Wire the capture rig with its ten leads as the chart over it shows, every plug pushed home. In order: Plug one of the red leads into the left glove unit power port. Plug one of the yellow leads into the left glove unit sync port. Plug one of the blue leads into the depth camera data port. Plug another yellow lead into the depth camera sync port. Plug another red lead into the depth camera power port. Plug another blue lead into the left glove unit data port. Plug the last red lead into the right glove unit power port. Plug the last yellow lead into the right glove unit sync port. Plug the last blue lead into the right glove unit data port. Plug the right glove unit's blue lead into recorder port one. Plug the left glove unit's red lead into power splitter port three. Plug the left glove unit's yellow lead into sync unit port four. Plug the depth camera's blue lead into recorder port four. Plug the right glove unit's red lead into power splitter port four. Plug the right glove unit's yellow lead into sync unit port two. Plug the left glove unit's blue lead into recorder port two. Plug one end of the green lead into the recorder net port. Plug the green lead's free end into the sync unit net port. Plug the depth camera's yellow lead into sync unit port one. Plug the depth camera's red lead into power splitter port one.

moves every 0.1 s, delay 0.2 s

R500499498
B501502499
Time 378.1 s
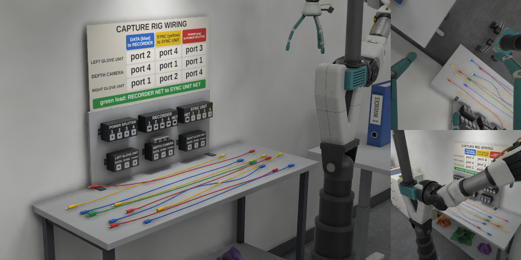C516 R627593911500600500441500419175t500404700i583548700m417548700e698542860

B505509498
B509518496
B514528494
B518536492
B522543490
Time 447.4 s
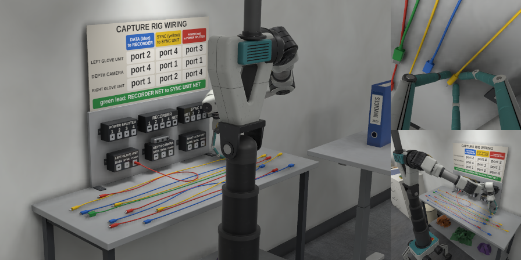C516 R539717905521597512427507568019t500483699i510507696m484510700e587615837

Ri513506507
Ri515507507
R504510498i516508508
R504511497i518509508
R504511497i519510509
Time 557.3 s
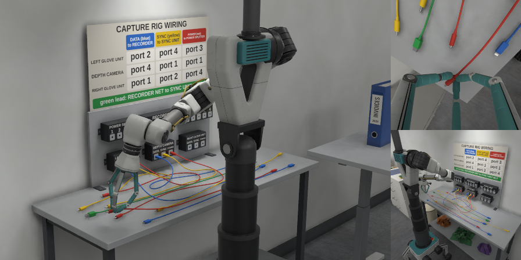C516 R438704716474596492571513431004t500486698i503504696m495504697e507625797

Ri482488490m521485488
R501499500
R506496510500502500500
R512491522500505500500
R519487536500508500500
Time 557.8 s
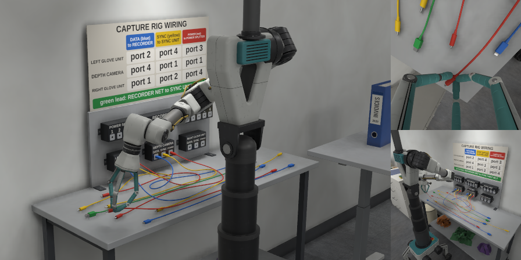C516 R439703716474596492571513431004t500486698i503504696m494504697e507625798

R525485545500509500500
R528486552500508499500
R530487555501508499500
R529490554501511499500
R529494552501515499500
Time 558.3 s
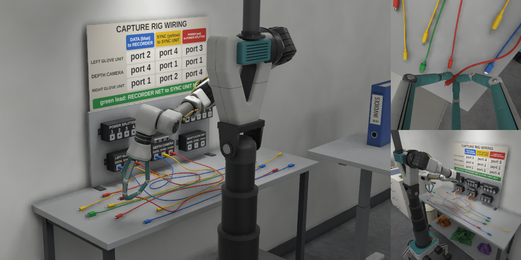C516 R449698736474596495563513423004t500486698i503504696m494504697e520622815

R529497553500516499500
R530498555500516500500
R530498557501515500500e551488531
R531499557501514500500i483488491m522484488
R531499557501514499500
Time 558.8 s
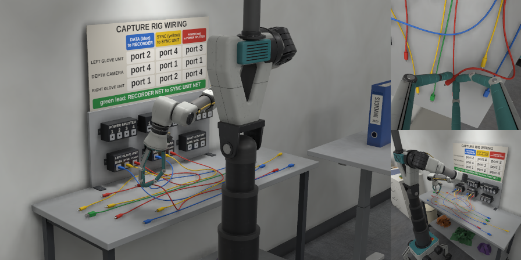C516 R460696759474596500546513412004t500486698i503504696m494504697e535621827

R531500558500514499500
R531499558501514499500
R531499558501514500500
R531498557501514500500
R530499557500514500500
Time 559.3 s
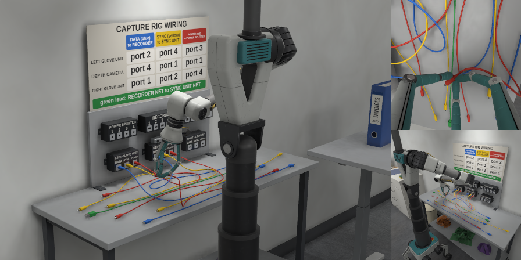C516 R475696788475597507525513404004t500486698i503504696m494504697e562613839

R531499557500514499500
R530499558501514499500
R531498558501514500500
R531499558501514500500e545476502
R531498558501514500500
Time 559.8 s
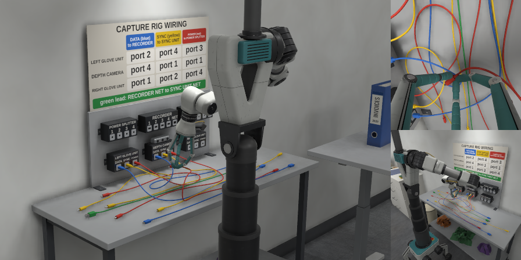C516 R486696811477597512506513401004t500486698i503504696m494504697e580607842

R530498558500514500500
R530498557500513500500
R531499558500513500500
R531499558501514499500
R531498558501514499500
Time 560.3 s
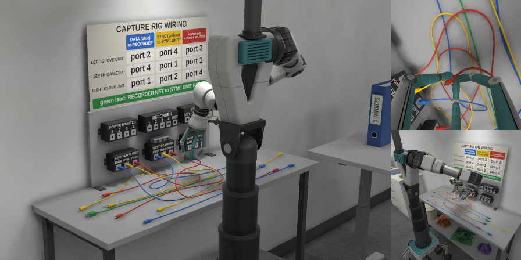C516 R501696840480597516484513402004t500486698i503504696m494504697e600596842

R530498558501514499500
R530498558501514500500
R530498557501515500500
R529499556500516500500
R525499553500515500500e504492500
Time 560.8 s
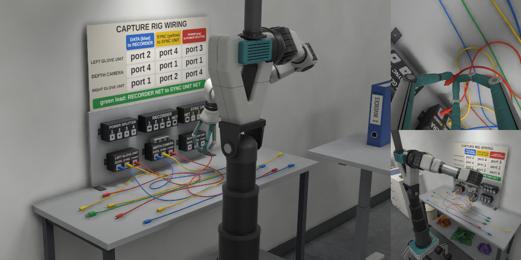C516 R514696866485597521463514408004t500486698i503504696m494504697e609591840

R519500549501513500500e499494502
R510502544501508500500
R503505539
R495506530
R490506521i483489491m522483487
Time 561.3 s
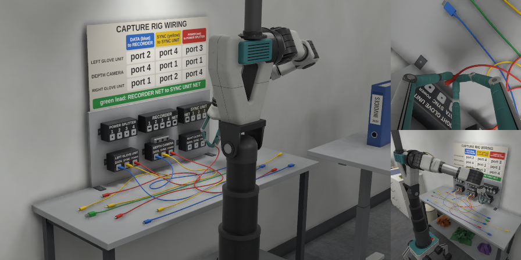C516 R521697886488597523449514415004t500486698i503504696m494504697e609589841

R491503510
hold
R499499500
hold
hold
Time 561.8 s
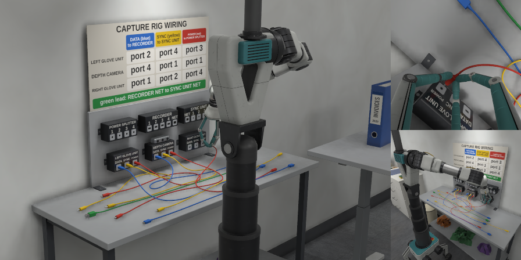C516 R518700894489597523449514415004t500486698i503504696m494504697e603591842

hold
R498498500500498500500
R497497501500497501500i482488491m523482487
R496497503500497501500
R496498503
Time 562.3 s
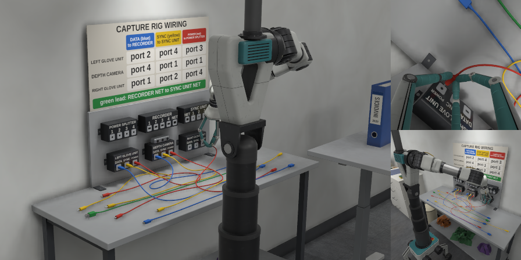C516 R518700894488597523450514414004t500486698i503504696m494504697e603591842

R496498502
R496498502
R496498502
R496498502
R497498502502500502500t501522492i480487489m525481485
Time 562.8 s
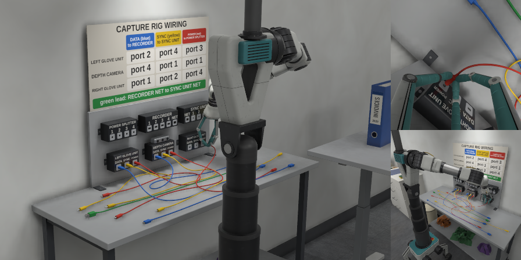C516 R516699896487597522451513414004t500486698i503504696m494503697e601591843

R498498500505500504500t501525490i476485486m528479482
R499499499507500506500t501528489i472483484m531477480
R499499498507500507500t501529487i471482482m533476478
Rt501529488
Rt501529488i471482483
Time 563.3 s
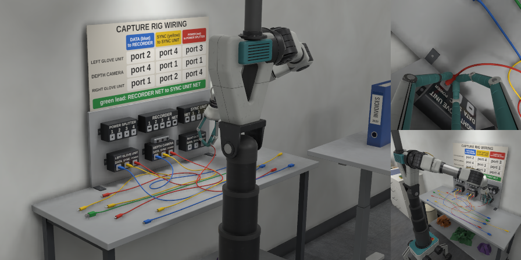C516 R516700896482594528450516415004t500486698i503504695m495504697e605592841

hold
R498497500501500501500
hold
hold
hold
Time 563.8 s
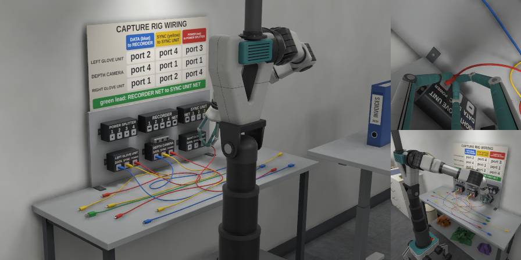C516 R516699896480593530450516415003t500487698i503504695m495504697e606592841

R496497502
R494496503
R492495505
R490495506
R489495506
R488494507
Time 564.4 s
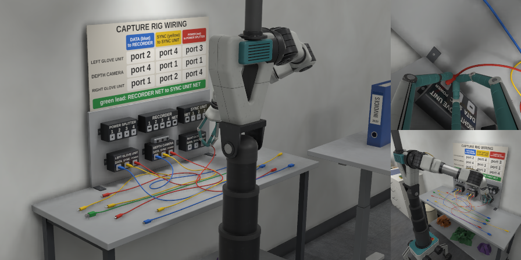C516 R515699896480594529450516415004t500487698i503504695m495504697e605592841

Rt501528488i471482483m531475478
R492496504t500529487i471481483m532480480
R497497501
R500499498
R502500497t500526490
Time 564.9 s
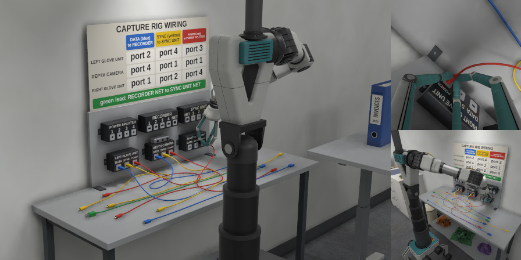C516 R514699898481594529449516415004t500488697i505505696m498505697e604592842

R501500497t500526489i468479481
hold
Rt500523491i472482484m527481483
Rt500517495i480486490m520485489
hold
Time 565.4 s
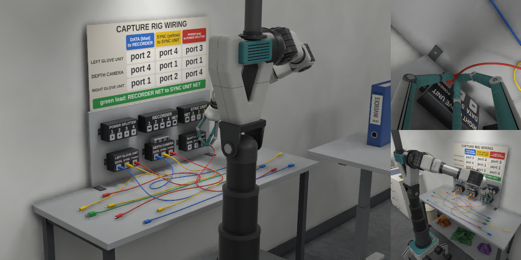C516 R514699897480593530450516415003t500488697i504505696m497505697e605592841

Rt500509497i489493495m511492495
R501499498t500501499i500501500m501500500
R502499497t500500499i501501500m500501500
Rt500500499i501501500m499501499
R503498496t500499499i502500500m499501499
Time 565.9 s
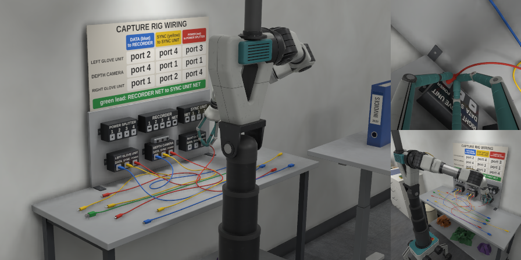C516 R515699897479593530450516415007t500486697i506506696m495506698e606592841

R503497496t500498500i502501500m499501499
R503494495t500497500i503501500m498501500
R504490494t500499500
R504489494t500499501i505502501m493503501
R503492496t500498502i507502502m491503502
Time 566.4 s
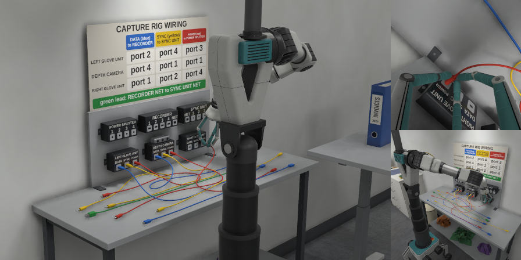C516 R516698896480593530450516415013t500483697i509508696m493507697e607591841

Rt500497502i507502502
Ri505501502m495501501
R500498499t500498501
hold
hold
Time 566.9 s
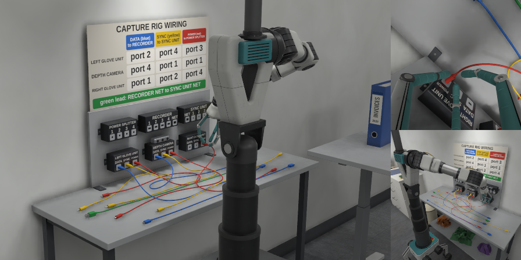C516 R517696895480593530450516415027t500480699i517510699m483510699e609590840

hold
hold
R500498498
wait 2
R508494490500498500500t500503499i497498499m502499499
R518489481500495500500t500513496i484491495m515491495
R529485470500493500500t500503499i496498499m503498499
R533482462500492500500t500512496i485492494m514492495
R528482452500491499500t500494502i509505503m492505503
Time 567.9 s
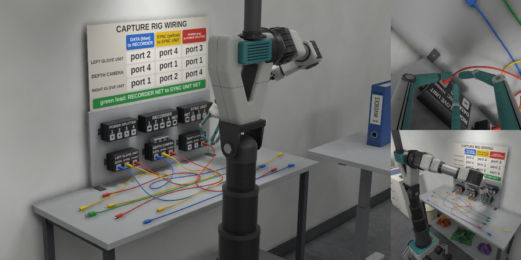C516 R520694892479593529453516413008t500488697i508505697m491505696e612589839

R518482445500490499500t500493503
R501486443500486499500
R485490446499483498500
R470495449499482498500m499500501
R460497451499484498500e482510511
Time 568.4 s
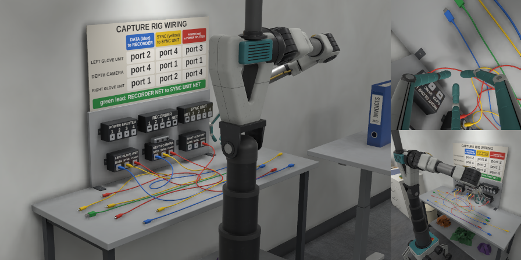C516 R527687868475593525470517406024t500481700i516509699m484509699e627581832

R454498451499485499500e474514514
R453498451500485499500e470516515
R453499452500485499500e467517515
R453499451500485499500
R453499452500485499500
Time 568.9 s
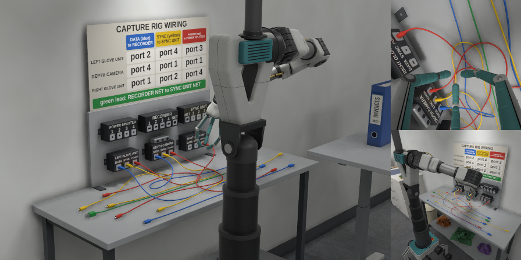C516 R509687847472594518493517402024t500481700i516509699m484509700e615588838

R453499451500485499500
R453499451500486499500
R453498451500486499500
R453498452500486499500e449515508
R453499452500485499500
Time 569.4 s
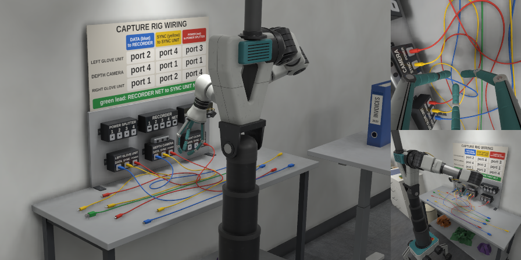C516 R488687826470595512515517403024t500481700i516509699m484509700e595597843

R453499452500485499500
R453498451499485499500
R453499451499485499500
R454499451500485499500
R458499451500483499500
